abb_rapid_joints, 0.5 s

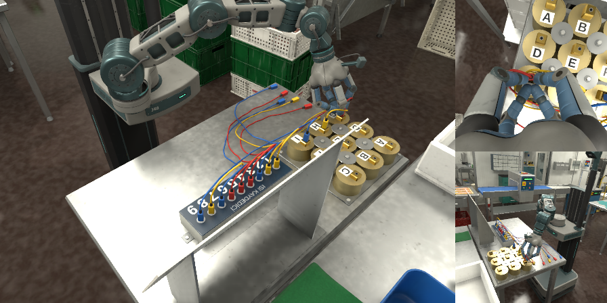R joints 34 -93 55 48 30 54 150, 606 352 81, 42 11 -90, -43 -85 -31, 10, tips 0 -19 156, 18 0 156, 0 10 152, -10 0 152. Torso joints 560. Base. Camera 1009 -427 717, -53 46 -71, 66 75 -1
MoveAbsJ [34.5,-92.9,54.7,48.3,30.2,53.7,150.1], vmax, fine, tool0;
g_MoveTo 9.5;
Set_thumb [0.0,-18.8,155.6];
Set_index [17.6,0.0,155.6];
Set_middle [0.0,9.7,151.7];
Set_ring [-9.9,0.0,151.8];
Set_torso [559.9];
Set_base [0.0,0.0,0.0];

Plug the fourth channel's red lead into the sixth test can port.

MoveAbsJ [33.8,-92.1,54.9,48.2,30.1,54.3,150.0], vmax, fine, tool0;
g_MoveTo 33.3;
Set_thumb [0.0,-26.8,158.1];
Set_index [28.0,0.0,158.1];
Set_middle [0.0,25.1,157.4];
Set_ring [-25.2,0.0,157.6];
Set_base [0.1,0.0,0.0];
